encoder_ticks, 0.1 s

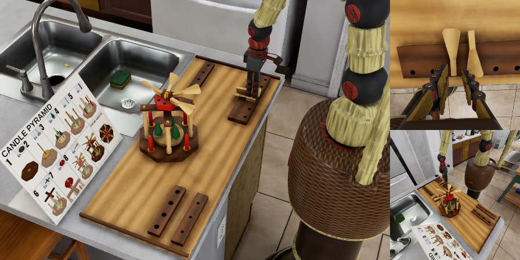R joints 36 14 45 99 1 22 -33, 405 -271 80, 0 1 -100, -8 -100 -1, 26. Torso joints 424. Base. Camera 94 1247 1385, 24 -67 -70, -94 -34 0
2459,2208,2557,3177,2060,2299,1675,26,424,0,0,2048

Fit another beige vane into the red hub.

2458,2207,2558,3179,2060,2298,1676,26,424,0,0,2048
